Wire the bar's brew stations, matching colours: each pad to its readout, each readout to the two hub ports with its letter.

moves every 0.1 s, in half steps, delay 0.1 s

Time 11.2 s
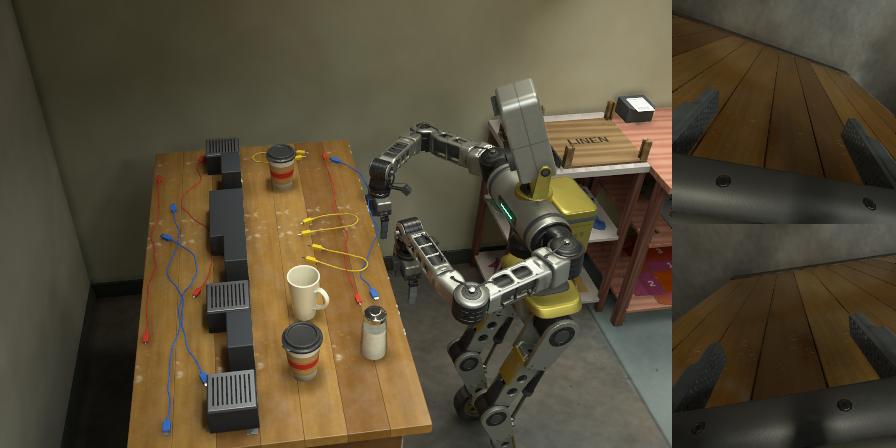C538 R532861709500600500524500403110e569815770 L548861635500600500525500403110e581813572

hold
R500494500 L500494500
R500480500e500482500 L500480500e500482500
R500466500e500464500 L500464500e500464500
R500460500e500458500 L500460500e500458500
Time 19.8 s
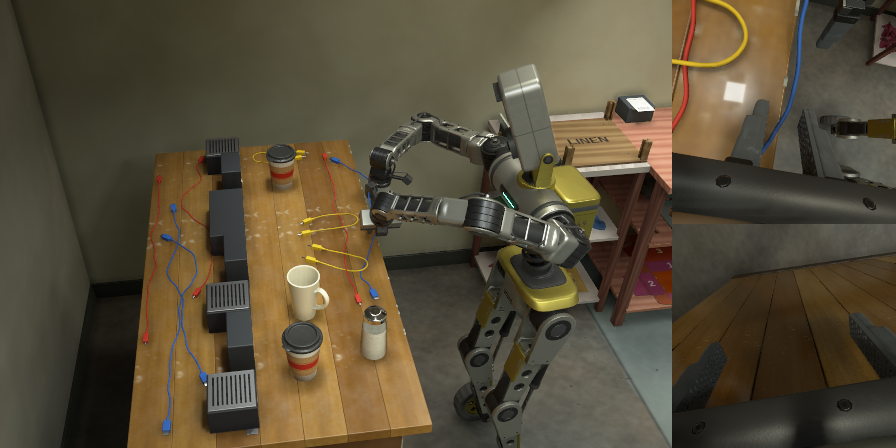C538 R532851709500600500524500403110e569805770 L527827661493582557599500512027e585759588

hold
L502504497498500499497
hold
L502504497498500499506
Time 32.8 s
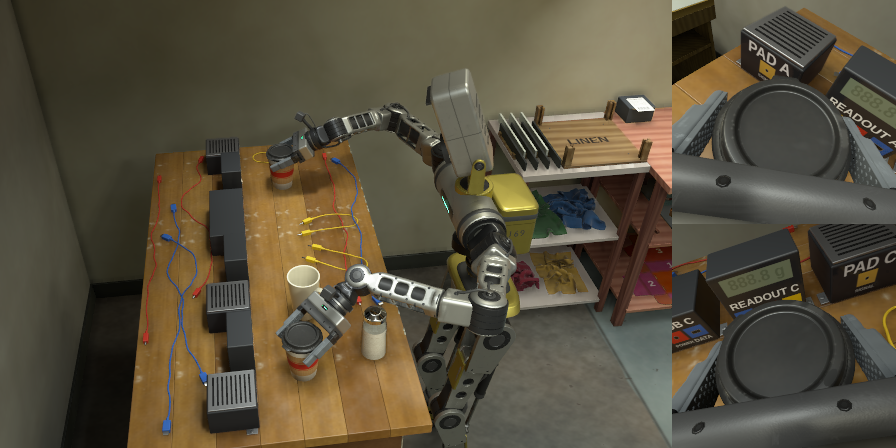C538 R449805720412547496496500600097e544799774 L475805525430547446438500579096e580778529

R500500500500500500496
R500500500500500500509
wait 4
R500496500 L500496500
R500488500 L500488500
R497476501 L503478499
R496466502 L507470497500502500500
R488452507500502500500e485482490 L504458491e508498498
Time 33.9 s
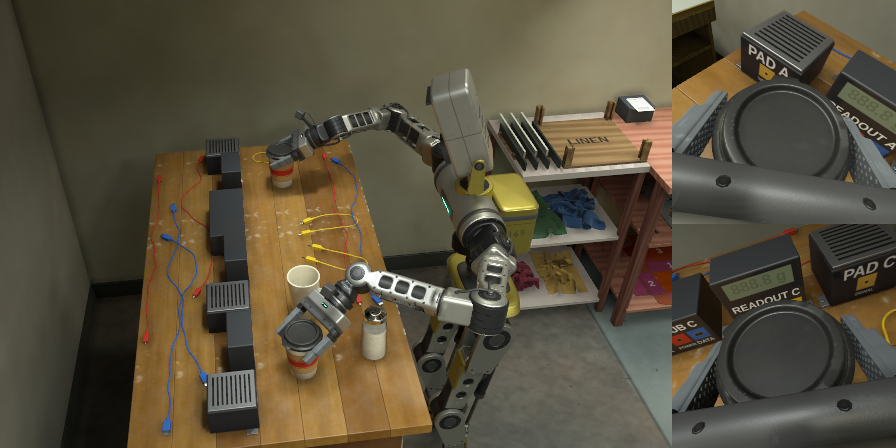C538 R448802721412547496496500600097e543798773 L475802525430547446439500579096e581777529

R479440510500504500500 L499448483500502500500e508484503
R466434516 L490444472500504500500
R457432522500504500500 L478442464500506500500
R446434529 L459446457500506500500
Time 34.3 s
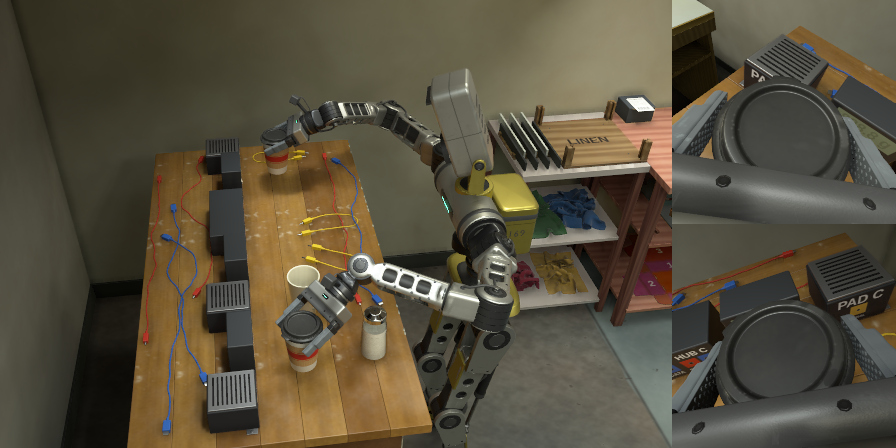C538 R442788724412547498498500600097e537793769 L474791520429547448441500581096e581774530

R435438534502506501500 L442450453500506500500
R427446536 L429458455498506499500
R423454539499506502500 L421464456499506502500
R421464542499506502500 L419474460499506502500
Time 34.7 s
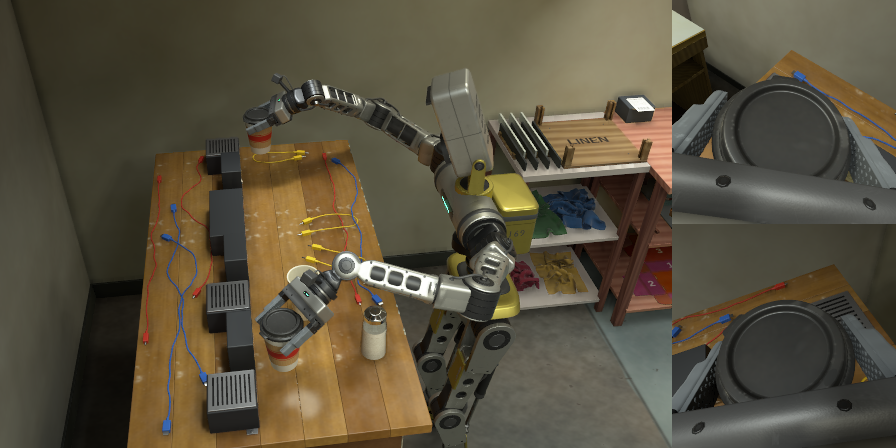C538 R426774732412547501502501600097e527788760 L458779509426547452445500584096e569769536

R420474544502506501500 L418482464
R421488542502506501500 L427494470500504500500
R425504540 L440506478500504500500
R435520534501504503500 L458520485
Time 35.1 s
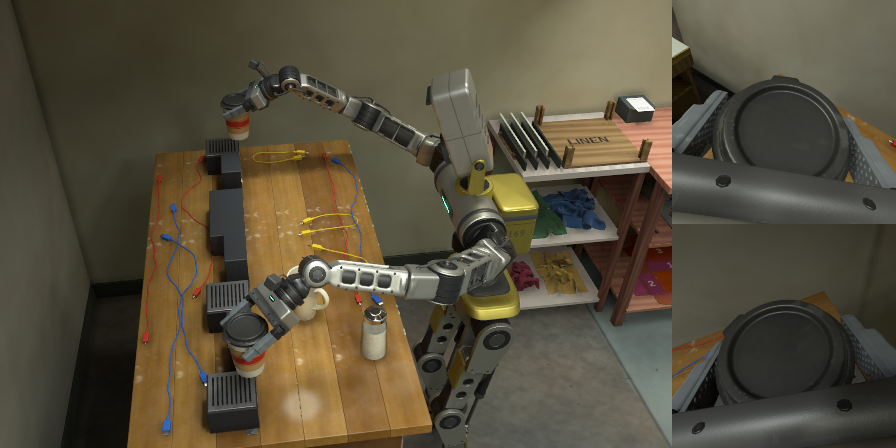C538 R410771740412547504505500600097e518783747 L444777503425547454448500585096e551771547

R449532527501504503500 L472530492499502502500
R465542521502504501500 L486532496
R480546513 L497532498
R491542506 L501526498
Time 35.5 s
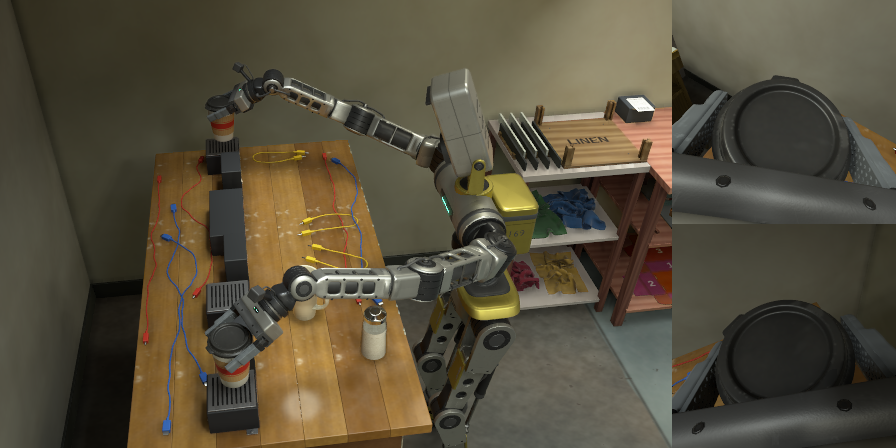C538 R401779745412547506507500600097e515784741 L439783501424547455449500586096e547774548

R498536503 L500518500
R500528500 L500510500
R500520500 L500506500
R500512500
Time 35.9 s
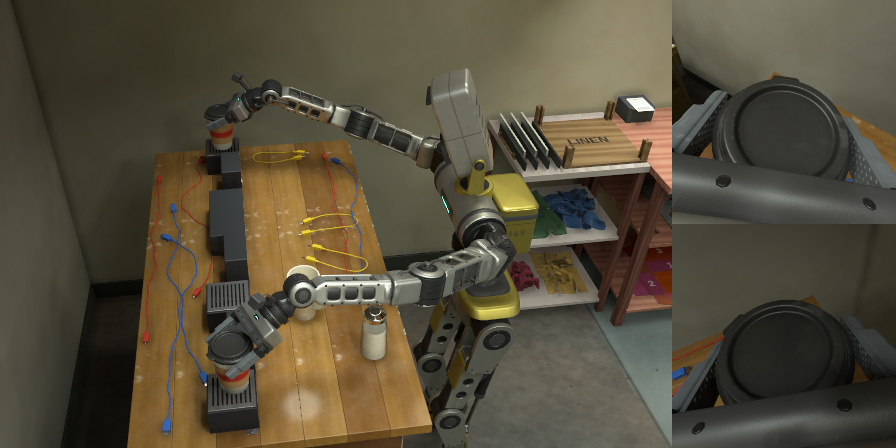C538 R400786746412547507507500600097e515788743 L439787501424547455449500586096e548775547

R500506500
hold
L500502500
R500502500498500499500
hold
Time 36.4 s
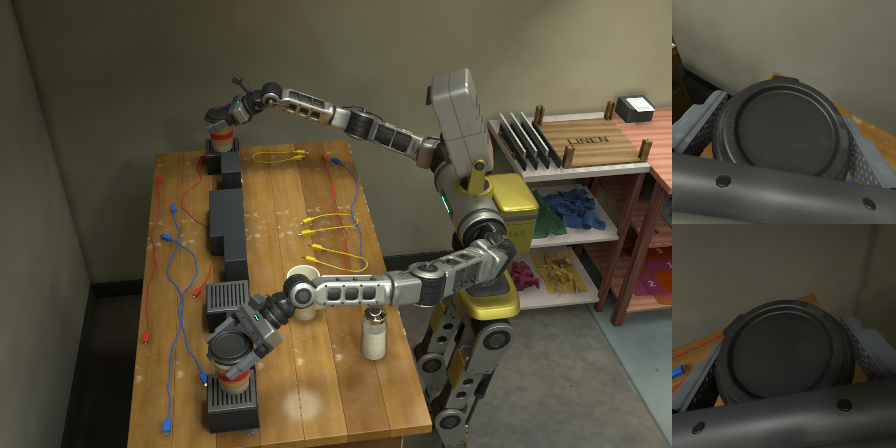C538 R400787746412546507507499600097e515788744 L439787501424546455449500586096e548775547

R500502500498500499513 L500502500501500498514
hold
hold
hold
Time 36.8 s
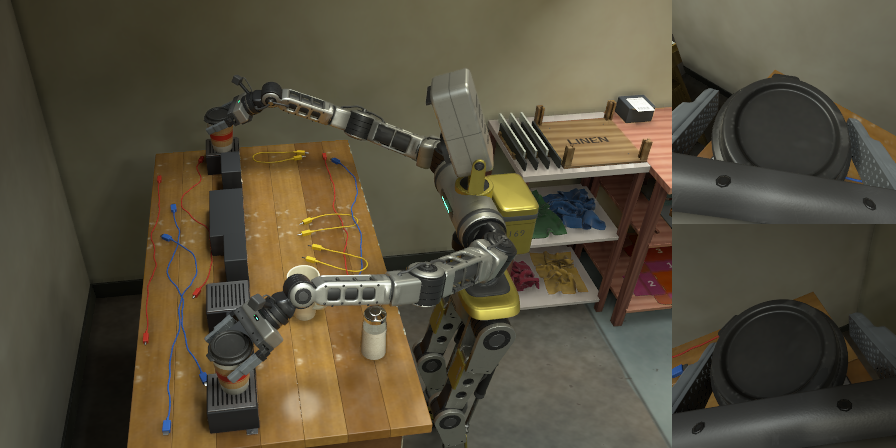C538 R400787746412547506507500600110e515788744 L439787501424547455449500586110e548775548

R501496498 L500496500
R506488499 L503490502
R513478499 L510480506
R525458502 L520462510
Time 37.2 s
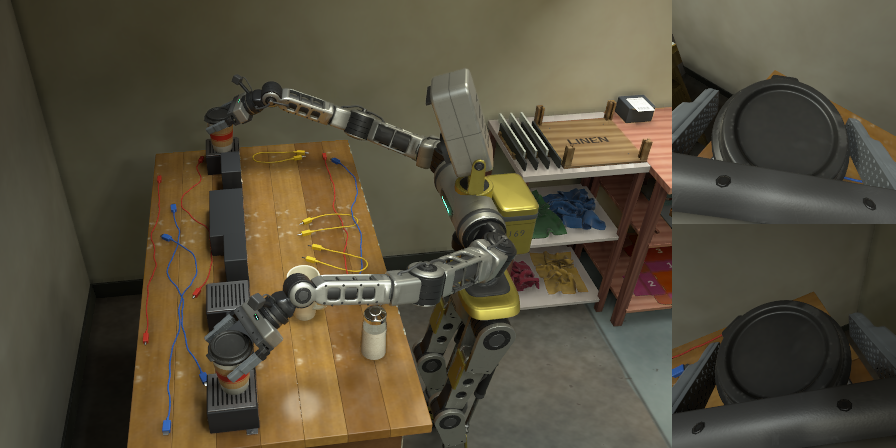C538 R401785746412547506507500600110e516787745 L440785502424547455449500586110e549774547

R538442500500502500497 L525446516
R557438503500510496500 L529438528500504500500e533462490
R576446511499518490497 L535438542501508498497
R595468518495526485500 L541446566500512496500
